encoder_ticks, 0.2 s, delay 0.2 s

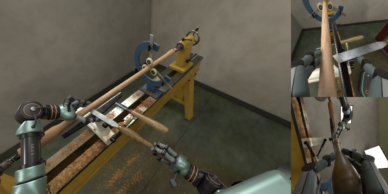R joints -44 12 118 -48 43 58, 340 -125 1115, 74 65 15, -7 -15 99, 13, tips 0 -16 144, 12 12 145, -12 14 145. L joints 24 7 93 -126 90 -149, 595 110 1137, 30 -73 -62, -94 -35 -5, 90, tips 0 54 146, 12 -52 146, -12 -54 147. Torso joints 896. Base. Head -17 46. Camera 129 -23 1659, 66 -21 -72, -29 -96 0
1545,2183,3390,1499,2541,2709,13,0,-16,144,12,12,145,-12,14,145,2321,2129,3102,611,3072,349,90,0,54,146,12,-52,146,-12,-54,147,896,0,0,2048,1853,2570

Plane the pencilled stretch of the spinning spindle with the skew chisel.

1547,2185,3388,1505,2542,2705,0,0,2,137,12,-2,138,-12,-6,134,2324,2124,3093,608,3077,351,75,0,54,146,12,-49,147,-12,-45,148,896,0,0,2048,1853,2570
